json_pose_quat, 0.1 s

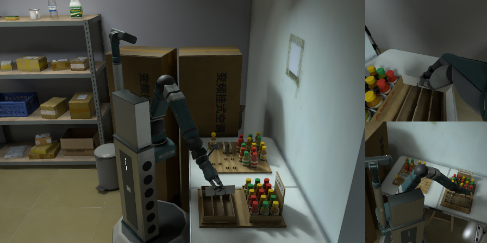R 2 -604 167, 40 -43 -81, -72 -69 1, 0, tips 14 39 125, 21 50 125, 4 54 125. Base. Camera -918 -1459 1063, 58 71 -41, 77 -64 -2
{"arm": {"position": [0.002, -0.604, 0.167], "rotation": [0.126, 0.875, -0.373, 0.281], "gripper": 0.000, "thumb": [0.014, 0.039, 0.125], "index": [0.021, 0.050, 0.125], "middle": [0.004, 0.054, 0.125]}, "base": [0.000, 0.000, 0.000]}

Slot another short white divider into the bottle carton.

{"arm": {"position": [-0.010, -0.609, 0.148], "rotation": [0.119, 0.860, -0.401, 0.293], "thumb": [0.018, 0.057, 0.118], "index": [0.021, 0.045, 0.122], "middle": [0.004, 0.051, 0.123]}}
